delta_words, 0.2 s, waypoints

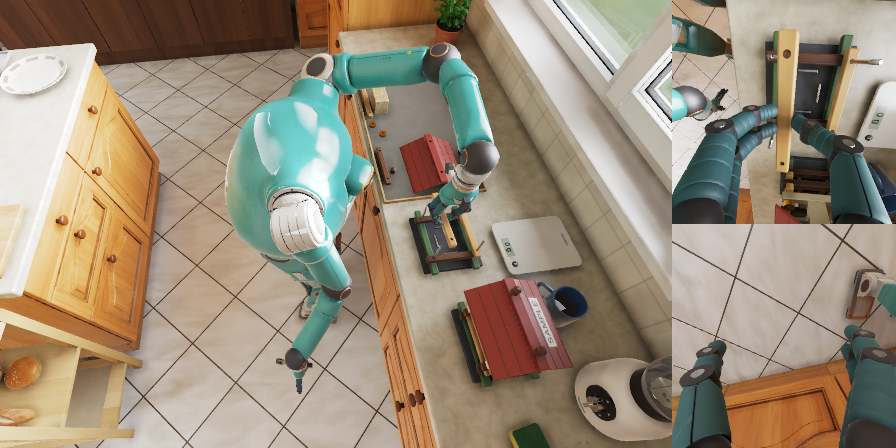R -130 1452 207, 1 100 0, 9 0 100, 126, tips 0 -75 146, 12 74 147, -12 74 147. L 284 811 490, -5 100 -1, 99 5 14, 12, tips 0 15 145, 12 -14 146, -12 -14 147. Base. Camera 1866, 0 86 50, 100 0 0

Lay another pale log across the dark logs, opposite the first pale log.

R right 0i500500500m500500500 L left 12 down 4 near 3 cw 1 tipleft 4 close 12t500475487i500520491m500519491 B500500500
